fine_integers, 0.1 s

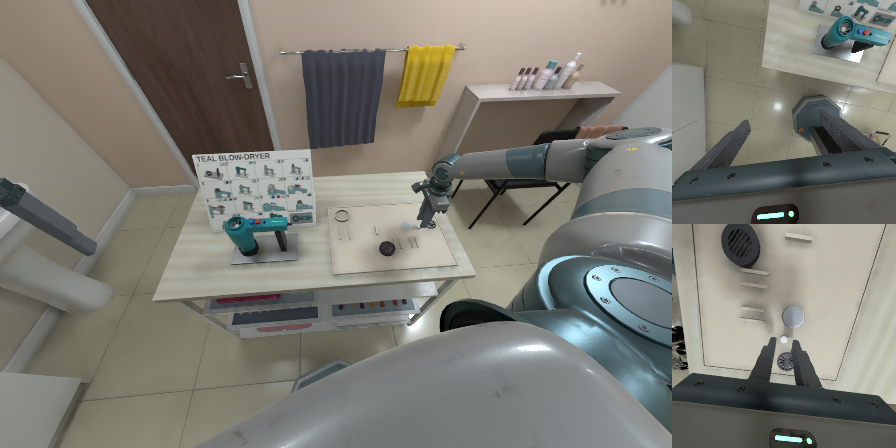R 492 -566 891, 0 0 -100, 94 -34 0, 29. L 463 327 1275, 0 0 -100, 0 -100 0, 128. Base. Head -24 52. Camera 123 -32 1582, 56 -25 -79, -40 -91 0
49160,-56623,89115,-25693,-18019,-41,2897,46332,32717,127536,31414,15,-16,12800,0,0,0,-4161,9053

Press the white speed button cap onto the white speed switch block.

49162,-56623,89128,-25724,-18042,4,2897,46309,32744,127521,31407,15,-20,12800,2,13,-1,-4155,9052
